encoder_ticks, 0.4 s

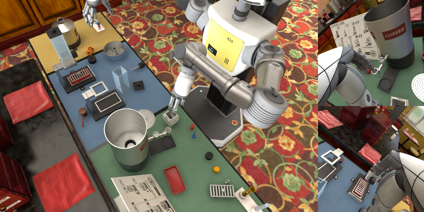R joints 89 100 -58 119 94 -78 45, 557 -415 390, 0 0 -100, 100 0 0, 104, tips 9 -10 133, 25 112 135, 7 113 135, -11 113 131. L joints 102 53 -72 119 -103 105 -57, 515 97 250, 8 -11 -99, -80 -61 0, 74, tips 11 -5 134, 26 -95 136, 6 -96 135, -11 -43 71. Torso joints 594. Base. Camera 900 487 1076, -32 -42 -85, -79 61 0
3056,3185,1392,3407,3115,1158,2556,104,9,-10,133,25,112,135,7,113,135,-11,113,131,3208,2647,1230,3399,876,3238,1405,74,11,-5,134,26,-95,136,6,-96,135,-11,-43,71,594,0,0,2048

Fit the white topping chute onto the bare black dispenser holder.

3056,3185,1392,3407,3115,1158,2557,104,9,-10,133,25,112,135,7,113,135,-11,113,131,3261,2571,1112,3388,921,3245,1683,73,11,-5,134,26,-96,135,7,-95,135,-11,-43,71,594,0,0,2048
